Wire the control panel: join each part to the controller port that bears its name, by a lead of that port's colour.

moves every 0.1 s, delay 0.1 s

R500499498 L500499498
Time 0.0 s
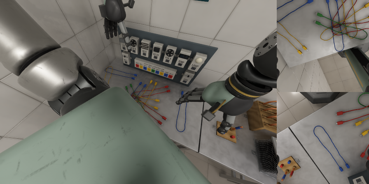C558 R553578276500600501435499576126t500425645i523574647m500574647r477574647e600494217 L476560356499600499564500424126t500576645i523426647m500426647r477426647e417487310

R500497498 L500496498
R500490498e500491501 L500489498e501490501
R500481498e500482501 L500481498e501482501
R499476498e499478500 L499476498e501477500
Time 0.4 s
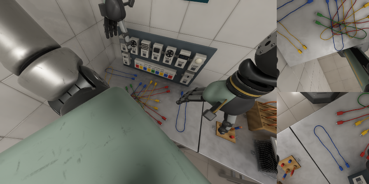C558 R553578276500600501435500576126t500425645i523574647m500574647r477574647e600493217 L476559356499600499565500424126t500576645i523426647m500426647r477426647e417486310

R499474498e499478499 L499474498e503477499
R500477498e499479500 L500476498e502479500
R500482499e500481501 L500481498e501481502
R500488499e502484504 L500488499e498484505
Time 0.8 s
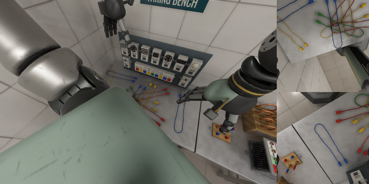C558 R553577276500600501435499576126t500425645i523574647m500574647r477574647e599493217 L476558356499600499565500424126t500576645i523426647m500426647r477426647e417486309

L500495499
hold
hold
hold
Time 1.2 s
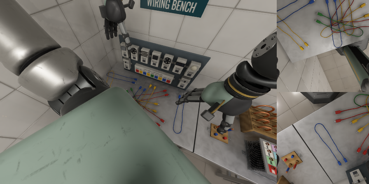C558 R553579276500600500435500576126t500425645i523574647m500574647r477574647e600494217 L476560356499600499564500424126t500576645i523426647m500426647r477426647e417487310

hold
B500498503
B501492515
B502483533
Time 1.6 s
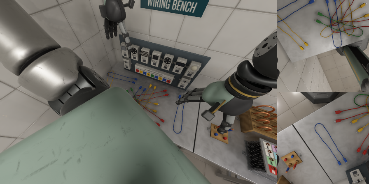C558 R553578276500600500435500576126t500425645i523574647m500574647r477574647e600494217 L476560356499600499564500424126t500576645i523426647m500426647r477426647e417487310

B503476548
B503473554
B503474551
B502479541
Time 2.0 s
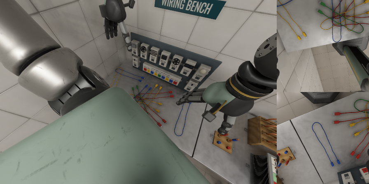C558 R553578276500600501435499576126t500425645i523574647m500574647r477574647e600494217 L476560355499600499564500424126t500576645i523426647m500426647r477426647e417487311

B501488524
hold
hold
hold
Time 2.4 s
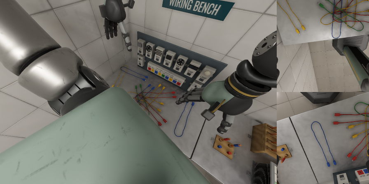C558 R553579276500600501435499576126t500425645i523574647m500574647r477574647e599494218 L476560356499600499564500424126t500576645i523426647m500426647r477426647e416487310

hold
hold
hold
hold
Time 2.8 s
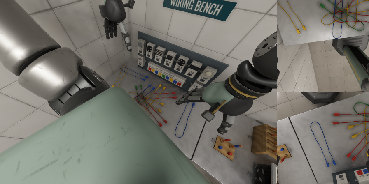C558 R553579275500600500435500576126t500425645i523574647m500574647r477574647e600494217 L476560355499600499565500424126t500576645i523426647m500426647r477426647e417487310

hold
hold
hold
Li500498499r500498499
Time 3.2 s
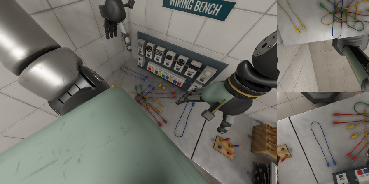C558 R553579276500600500435500576126t500425645i523574647m500574647r477574647e600494217 L476560356499600499565500424126t500576645i523426647m500426647r477426647e417487310

Li500491496r500491496
Li500483491r500483491
Li500481489r500481489
Li500480487r500480487
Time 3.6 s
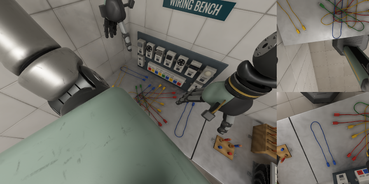C558 R553579276500600501435500576126t500425645i523574647m500574647r477574647e600494217 L476560356499600499564500424126t500576645i523415642m500426647r477415642e417487310

Li500485489r500485489
hold
hold
hold
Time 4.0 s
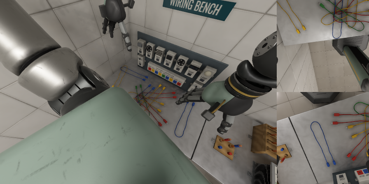C558 R553579276500600500435500576126t500425645i523574647m500574647r477574647e600494217 L476560356499600499565500424126t500576645i523398629m500426647r477398629e417487310

R501497506504496499500t500503500i500497500m500497500r500497500e495493497 L503502497t500496500m500504500
R502495515508492498500t500507500i500493500m500493500r500493500e491488494 L505504497t500493500m500507500e504497500
R503492526512488498500t500510500i500490500m500490500r500490500e494491494 L503503498t500490500m500510500
R504490535517484498500t500511500i500489500m500489500r500489500e501499495 Lt500489500m500510500
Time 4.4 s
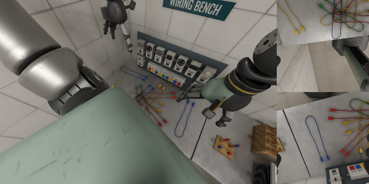C558 R554577281501600508429495570122t500429645i523569647m500569647r477569647e598491216 L477562355499600499564500424122t500571645i523397629m500431647r477397629e417486310

R506488545522480499500t500509499i500490499m500490499r500490499e512511496 Lt500490500m500511500
R507487551524479500500t500507500i500489500m500489500r500489500 Lt500492500m500511500
R508487549523481502500t500506500i500489500m500489500r500489500 Lt500494500m500511500
R507488545521483504500t500506500i500489500m500489500r500489500 Lt500495500m500511500
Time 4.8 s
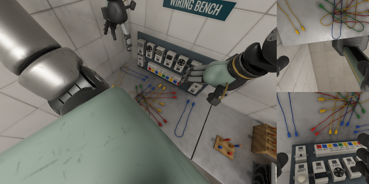C558 R556572302495592538412478542099t500439645i523556647m500556647r477556647e602494214 L478562356499600499564500424098t500560646i523397629m500444647r477397629e418486310

R505491534516487504500t500507500i500489500m500489500r500489500 Lt500494499m500511500
R503494522511492503500t500508500i500489500m500489500r500489500 Lt500493499m500511500
R501496511506496502500t500509499i500488500m500488500r500488500 Lt500492499m500512500
Rt500509499i500488500m500488500r500488500 Lt500491500m500512500
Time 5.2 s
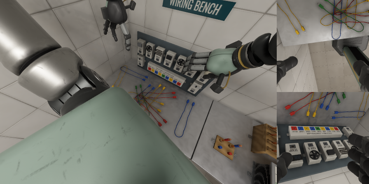C558 R557568317482582555408466521076t500447646i523541647m500541647r477541647e609503213 L477562355499600499564500424076t500553645i523397629m500458647r477397629e417486310

Rt500510500i500488500m500488500r500488500 Lt500491500m500512500
R500499498501500500500t500510500i500488500m500488500r500488500 Lt500491500m500512500
R500500498t500510500i500488500m500488500r500488500 Lt500491500m500512500
R500500498t500510500i500494500m500494500r500494500 Lt500491500m500506500
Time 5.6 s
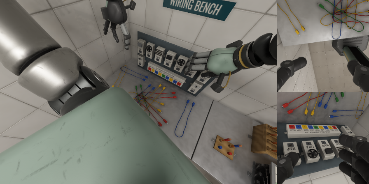C558 R557568317482581556408466520052t500458645i523528647m500528647r477528647e610503213 L477562355499600499564500424054t500544645i523397629m500472647r477397629e418486310

Rt500511500i500494500m500494500r500494500 Lt500490500m500506500
Rt500512500 Lt500489500m500504500
R499499497t500512500 L499499497t500488500
R498498496t500503499i500498499m500498499r500498499 L499498496t500488500
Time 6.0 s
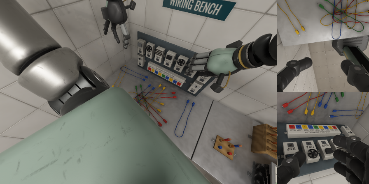C558 R557568317482581555408466520035t500469645i523522647m500522647r477522647e610503213 L477562355499600499564500424037t500533645i523397629m500478647r477397629e417486310

Rt500512497i500493498m500493498r500493498 Lt500494499i500501501m500510497r500501501
Rt500502500i500499500m500499500r500499500 Lt500499500i500500501m500500499r500500501
Rt500504500 Lt500498500m500499500
Rt500504499i500499500m500499500r500499500 Lt500495499m500502499
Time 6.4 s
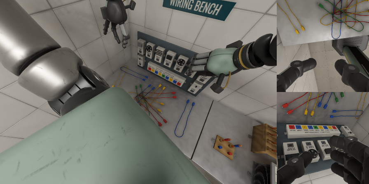C558 R557568317482581555408466520027t500475644i523520646m500520646r477520646e610503212 L477561355499600499565500424028t500527645i523397629m500481646r477397629e417486310

Rt500502500i500502500m500502500r500502500 Lt500499500m500497501
L500500499500499500500t500497500i500499499m500498501r500499499
Rt500500501 L500502502500497499500i500498498r500498498
L501506505500494497500
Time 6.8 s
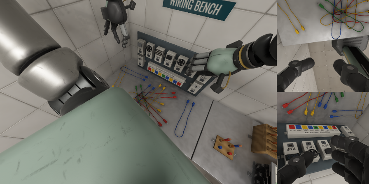C558 R557568317482581555408466520026t500477644i523521646m500521646r477521646e610503212 L477562355499600499565500424027t500525645i523399631m500479646r477399631e417486310

L501509508500492496500
L502512511500489495500
L503515514500486495500i500497497r500497497
L504519516500484494500
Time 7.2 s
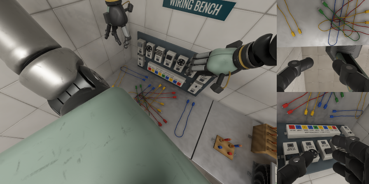C558 R557568317482581555408466520027t500477645i523521646m500521646r477521646e610503212 L479567361507600499577494437027t500523645i523399631m500479647r477399631e414492315

L507523517499482493500e490527523
L508526518498480492500e490531525
L510531519497477492500e491535526
L513534518496476492500e494537526
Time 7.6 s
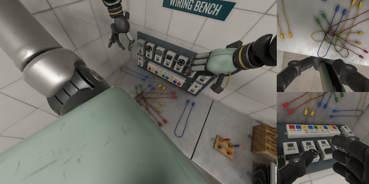C558 R557568317482581555408466520027t500477645i523521646m500521646r477521646e610503212 L482578369516599499590485459027t500523645i523399631m500479647r477399631e410502323

L517538517495474492500e495541526
L520541516494473492500e498544526
L523544513492472492500e501547526
L527546510491471492500e505549525
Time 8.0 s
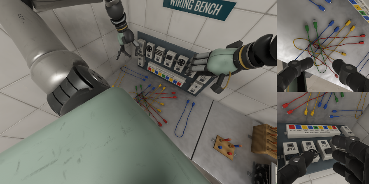C558 R557568316482581555408466520027t500477645i523521646m500521646r477521646e610503212 L490595377528596499596472498027t500523645i523399631m500479647r477399631e408519334

L530548506490471493500e509549523
L533549502489471494500e514551522
L537549498489471494500e517552520
L541547493488472495500
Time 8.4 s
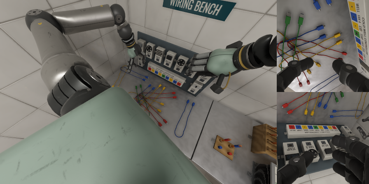C558 R557568316482581555408466520027t500477645i523521646m500521646r477521646e610503212 L507620379539592499580467549027t500523645i523399631m500479647r477399631e413547346

L543545488488473496500
L544543484488474496500
L544539482488475496500e528542509
L545537478488477497500e530539507
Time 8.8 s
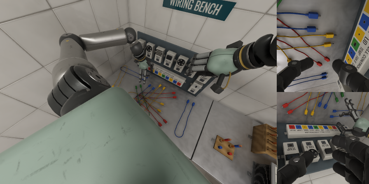C558 R557568316482581555408466520027t500477645i523521646m500521646r477521646e610503212 L523637375544590498556474578027t500523645i523399631m500479647r477399631e421563350

L545532476489478498500e533538505
L543529473490480498500e533536502
L541526472490482498500e532533500
L538521472491484499500e531527500
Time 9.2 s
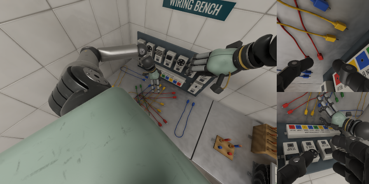C558 R557568316482581555408466520027t500477645i523521646m500521646r477521646e609503212 L543652364548588498528487595027t500523645i523399631m500479647r477399631e434579352

L533516473493486499500e529522499
L530514474494487499500e526520497
L526512476494489499500e524516497
L521508480495491499500
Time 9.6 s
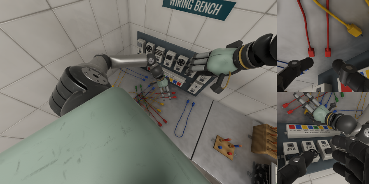C558 R557568316482581555408466520027t500477645i523521646m500521646r477521646e609503212 L558659354549587498507498600027t500523645i523399631m500479647r477399631e447590352

L516505484496493499500
L512504487497495500500
L507502492499497500500
L503500495
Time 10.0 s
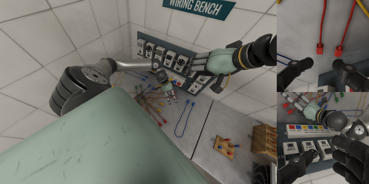C558 R557568316482581555408466520027t500477645i523521646m500521646r477521646e609503212 L564662348550587498497503600027t500523645i523399631m500479647r477399631e454595351

L500499498500500500500
hold
hold
L501500499
L506504498
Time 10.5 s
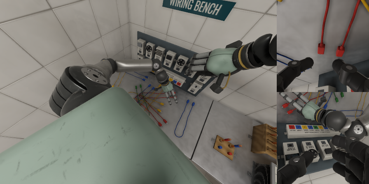C558 R557568316482581555408466520027t500477645i523521646m500521646r477521646e609503212 L565662348550587498497504600027t500523645i523399631m500479647r477399631e454595350

L512509497
L519515496
L523520496
L521522496
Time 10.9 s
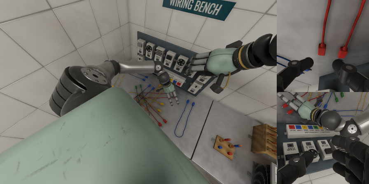C558 R557568316482581555408466520027t500477645i523521646m500521646r477521646e609503212 L571668347550587498497504600027t500523645i523399631m500479647r477399631e462599348

L514520497501501500500
L507517498
L501513499t500498500i500498498m500502500r500498498
L499507499t500495500m500506500
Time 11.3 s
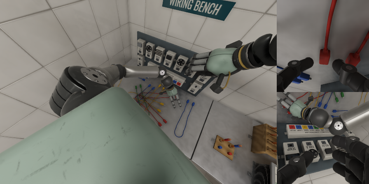C558 R557568316482581555408466520027t500477645i523521646m500521646r477521646e609503212 L576676346550587498498503600027t500523645i523399631m500479647r477399631e466603346

L500502499
L499503498t500495500m500506500
Lt500495500m500506500
Lt500495500m500506500
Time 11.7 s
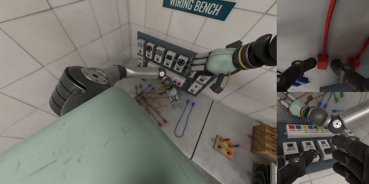C558 R557568316482581555408466520027t500477645i523521646m500521646r477521646e609503212 L577677347550586499498503600018t500520645i523400632m500484647r477400632e466603346

Lt500495500m500506500
L499502496t500499500m500502499
L499501497t500486494i500499499m500521489r500499499
L499499497t500473486i500502502m500538474r500502502
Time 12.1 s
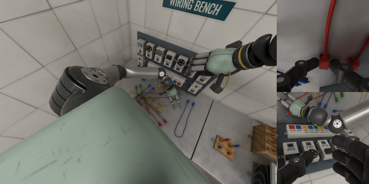C558 R557568316482581555408466520027t500477645i523521646m500521646r477521646e609503212 L577677347551586499498502600013t500518645i523400632m500487648r477400632e466603346

L499496497t500465478i500505504m500547462r500505504
L500490498t500468481i500507505m500543467r500507505
L500484499t500474486i500508506m500538475r500508506
L500482499t500480491i500507505m500531482r500507505
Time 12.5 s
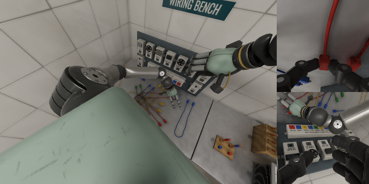C558 R557568316482581555408466520027t500477645i523521646m500521646r477521646e609503212 L576675346550587498498503600008t500516644i523405635m500489646r477405636e465602346

L499484499t500486494i500507504m500524488r500507504
L500489499i500505503r500505503
Lt500485494i500504502m500525487r500504502
Li500505503r500505503
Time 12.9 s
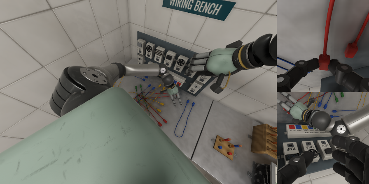C558 R557568316482581555408466520027t500477645i523521646m500521646r477521646e609503212 L577669346550587498498503600009t500516644i523413641m500489646r477413641e465600348

hold
L499498498
L497498492500504500500
L494497484500510500500
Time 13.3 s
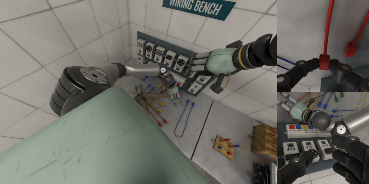C558 R557568316482581555408466520027t500477645i523521646m500521646r477521646e609503212 L576669346550587498499503600010t500517644i523418644m500489646r477418644e465600348

L490496474500516500500
L487495466500521500500
L483496458500527500500
L482497454500530500500t500482492m500527485
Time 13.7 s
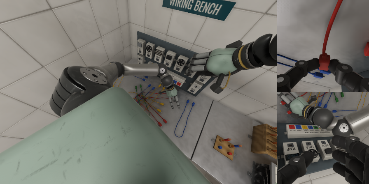C558 R557568316482581555408466520027t500477645i523521646m500521646r477521646e609503212 L572668333548587485526503597010t500517644i523418644m500489646r477418644e463599349

L481499451500532500500
L481501450500532500500t500483493m500526486
L483504452500530500500t500484493m500524487
L485506456500528501500
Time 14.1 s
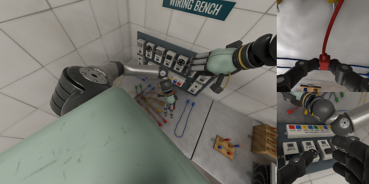C558 R557568316482581555408466520027t500477645i523521646m500521646r477521646e609503212 L563668312536586465567503574010t500516644i523418644m500489646r477418644e466599349

L491511466500520501500
L497516476500511500500
L501516485499505500500
L502514491t500488495m500519491
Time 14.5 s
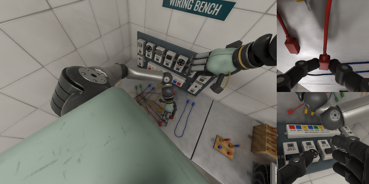C558 R557568316482581555408466520027t500477645i523521646m500521646r477521646e609503212 L560673300525586457584503555010t500516644i523416643m500489646r477418644e471602346

L501511495t500496499m500507498
Lt500501500i500505503m500499500
L499505498502499498500i500510506
Lt500501500i500510506
